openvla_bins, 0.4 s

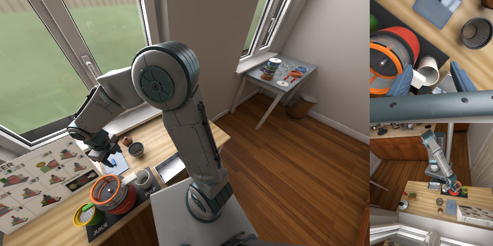R -319 159 563, -1 66 76, 18 -74 65, 62. Base. Camera 775, 0 -66 -75

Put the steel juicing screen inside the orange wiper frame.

130 112 198 128 130 130 198 128 128 128
